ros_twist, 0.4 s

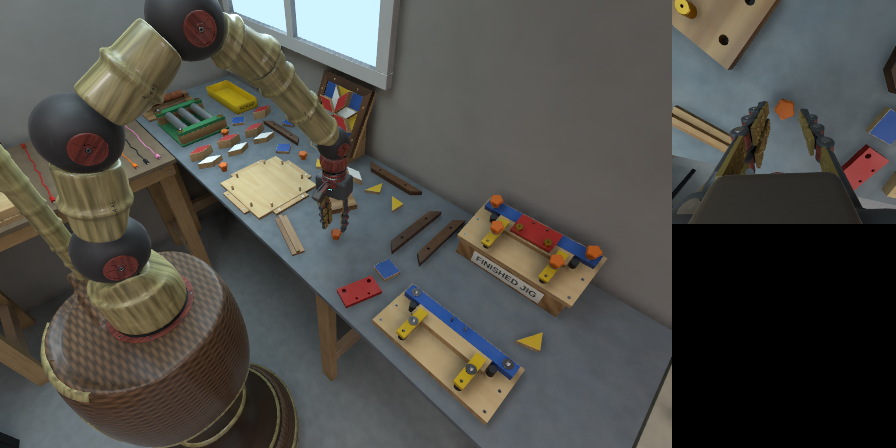R 547 -81 67, 1 0 -100, 25 -97 0, 42. Base. Camera 3 -594 820, 51 48 -71, 68 -74 -1

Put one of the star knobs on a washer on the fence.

twist: {linear: {x: 0.000, y: -0.002, z: -0.020}, angular: {x: 0.00, y: 0.00, z: 0.02}}
gripper: {position: 0.042}
cmd_vel: {linear: {x: 0.000, y: 0.000}, angular: {z: 0.000}}
